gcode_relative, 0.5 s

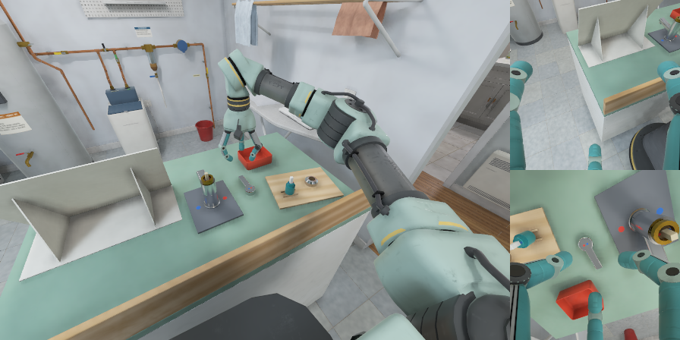R 596 -214 204, 0 0 -100, 80 60 0, 59, tips 0 -37 147, 32 19 146, -33 19 147. L 212 502 330, 82 -26 -51, -4 -92 40, 142, tips 0 82 147, 71 -41 147, -71 -41 147. Base. Head -25 39. Camera 103 -35 556, 71 -33 -63, -42 -91 0

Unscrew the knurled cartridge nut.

T1 G91 G1 X13.1 Y88.4 Z-26.9 A-0.2 B-0.2 C-6.6 S60.0
T2 G91 G1 X0.0 Y1.1 Z-0.4
